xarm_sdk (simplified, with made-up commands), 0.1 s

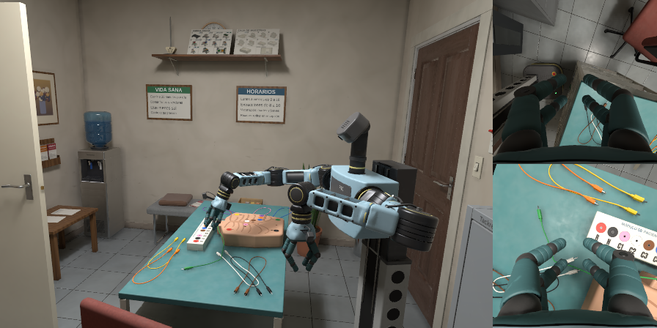R 638 -186 143, 41 12 -90, 13 -99 -7, 23, tips 18 -20 131, 19 20 131, -19 20 131, -19 -20 131. L 368 320 211, 0 10 -99, 100 0 0, 23, tips 19 19 131, 19 -20 131, -19 -20 131, -19 19 131. Base. Camera 650 1183 693, -12 -97 -19, -99 12 2
right.set_servo_cartesian([637.8, -185.9, 143.5, -175.4, -24.8, 5.6])
right.set_gripper_position(176)
right.move_thumb(18.5, -19.8, 130.8)
right.move_index(18.6, 19.5, 131.5)
right.move_middle(-18.6, 20.1, 131.0)
right.move_ring(-18.6, -19.6, 131.4)
left.set_servo_cartesian([368.3, 320.3, 210.9, -179.9, -5.8, 90.2])
left.set_gripper_position(173)
left.move_thumb(18.6, 19.3, 130.8)
left.move_index(18.6, -19.7, 130.7)
left.move_middle(-18.6, -19.7, 130.7)
left.move_ring(-18.6, 19.5, 131.3)
base.move(0.0, 0.0, 0.0)

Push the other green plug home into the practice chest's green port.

right.set_servo_cartesian([645.2, -172.6, 144.0, -175.0, -26.8, 6.1])
right.set_gripper_position(179)
right.move_thumb(18.5, -20.2, 130.9)
right.move_index(18.6, 19.4, 131.5)
right.move_middle(-18.6, 20.1, 131.1)
right.move_ring(-18.6, -19.5, 131.5)
left.set_servo_cartesian([368.4, 320.4, 210.9, -179.9, -5.8, 90.2])
left.set_gripper_position(175)
left.move_thumb(18.6, 20.0, 130.7)
left.move_index(18.6, -20.0, 130.8)
left.move_middle(-18.6, -20.0, 130.8)
left.move_ring(-18.6, 20.1, 130.7)
base.move(0.0, -0.1, 0.0)
